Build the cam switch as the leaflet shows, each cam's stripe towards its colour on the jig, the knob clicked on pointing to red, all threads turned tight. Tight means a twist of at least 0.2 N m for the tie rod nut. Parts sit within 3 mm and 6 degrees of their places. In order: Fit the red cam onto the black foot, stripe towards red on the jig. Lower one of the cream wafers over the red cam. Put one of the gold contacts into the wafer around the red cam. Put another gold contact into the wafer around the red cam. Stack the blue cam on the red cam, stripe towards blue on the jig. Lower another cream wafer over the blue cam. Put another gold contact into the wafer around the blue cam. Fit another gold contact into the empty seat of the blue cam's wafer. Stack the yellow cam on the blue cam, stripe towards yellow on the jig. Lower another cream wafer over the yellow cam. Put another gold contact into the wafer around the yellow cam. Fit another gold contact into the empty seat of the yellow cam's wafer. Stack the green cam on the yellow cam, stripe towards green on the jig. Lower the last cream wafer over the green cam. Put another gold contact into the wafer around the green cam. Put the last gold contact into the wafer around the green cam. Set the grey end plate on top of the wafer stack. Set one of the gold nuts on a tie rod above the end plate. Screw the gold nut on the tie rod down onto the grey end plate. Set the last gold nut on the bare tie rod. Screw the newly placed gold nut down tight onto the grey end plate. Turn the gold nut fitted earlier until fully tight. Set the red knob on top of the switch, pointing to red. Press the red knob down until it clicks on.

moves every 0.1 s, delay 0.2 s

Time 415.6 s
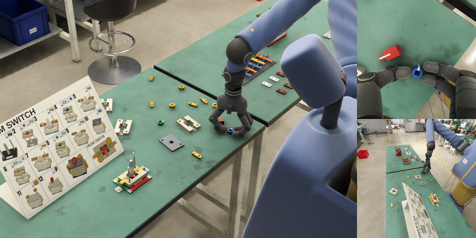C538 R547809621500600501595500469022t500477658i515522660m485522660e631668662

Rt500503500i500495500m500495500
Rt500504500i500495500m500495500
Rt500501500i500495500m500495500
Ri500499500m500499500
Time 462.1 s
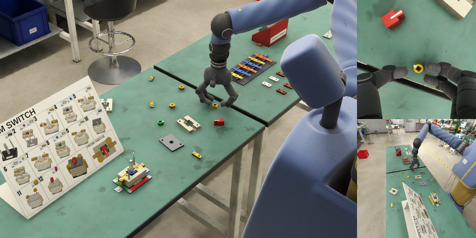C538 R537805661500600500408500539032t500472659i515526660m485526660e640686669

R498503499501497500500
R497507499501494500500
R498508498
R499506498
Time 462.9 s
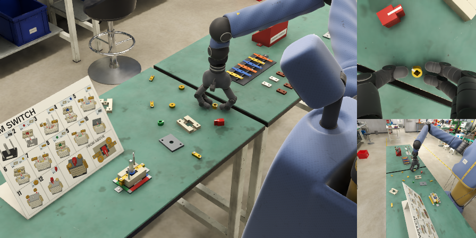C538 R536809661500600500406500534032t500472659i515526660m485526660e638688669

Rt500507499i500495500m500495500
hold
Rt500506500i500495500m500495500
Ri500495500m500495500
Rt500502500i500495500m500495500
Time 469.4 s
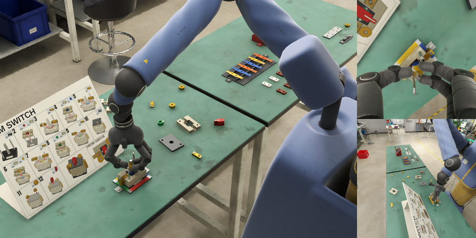C538 R459795559506600499600494497010t500481658i515514660m485514660e538655611

R501505499
R500505499
R500505499
R500504499
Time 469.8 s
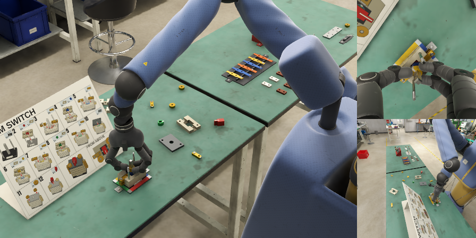C538 R459797559506600499600494497010t500481658i515514660m485514660e537657612

hold
hold
Rt500503500m500496498
Rt500501500i500499499m500498499
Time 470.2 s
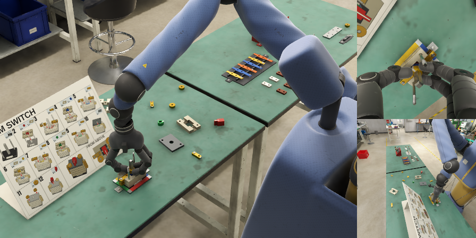C538 R459799559506600499600494497010t500481658i515514660m485514660e536658612

Rt500499500i500501500m500501500
Rt500498500i500502500m500502500
Rt500497500i500503500m500503500
Rt500496500i500504500m500504500
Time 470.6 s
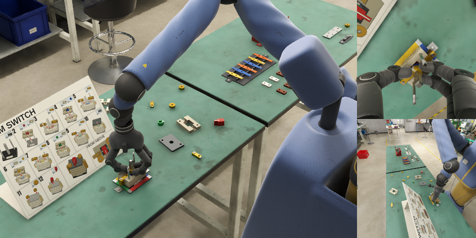C538 R459799559506600499600494497011t500480659i515514660m485515660e536658612

Rt500489500i500512500m500512500
Rt500481502i500519502m500519502
Rt500476509i500521509m500521509
Rt500475512
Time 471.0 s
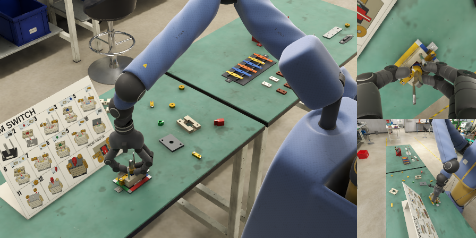C538 R459799559506600499600494497027t500473659i515522660m485523660e536658612

hold
Rt500484507i500504503
Rt500487504i500501501
Rt500490502
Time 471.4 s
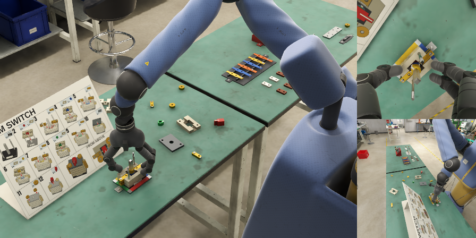C538 R459797559505600499600495497060t500458666i515540669m485541669e537657612

Rt500495500
R500507498t500497500
R500505498t500498500
R500499498t500499501e497498494
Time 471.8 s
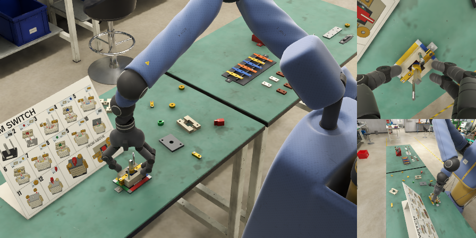C538 R459797559504600499600496497061t500457664i515541669m485541669e537657613

R500492498t500499502
R501478498t500501503
R501464499
R502465501t500501502
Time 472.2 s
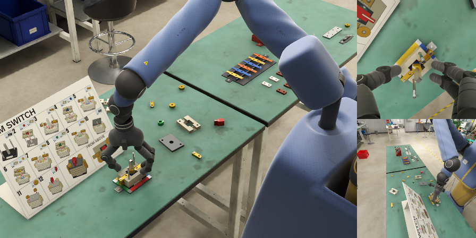C538 R459795559506600499600494497061t500457665i515541669m485541669e537656611

R502477503500498500500
R507486511500494500500
R513490522501491500500
R518492536501487501500e526486513
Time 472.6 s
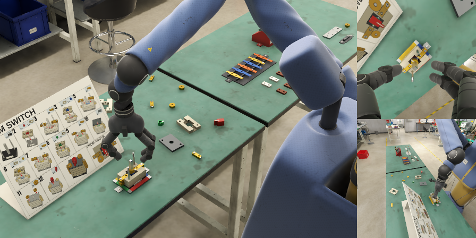C538 R460782560506600499600494499060t500458667i515541669m485541669e543649610

R521493547500483501500e532486516
R517494555501480502500
R510497558501480502500
R502499559501481501500
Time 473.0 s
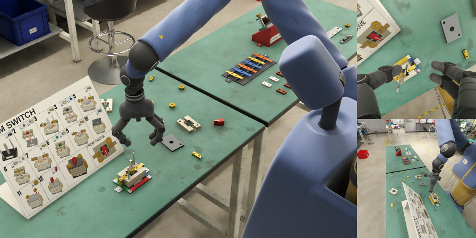C538 R468779578504600500598496521060t500458667i515541669m485541669e554643615

R494500559502482501500
R486499556502486502500e505509513
R480498556502491502500e500517518
R474499555501498501500e493527521
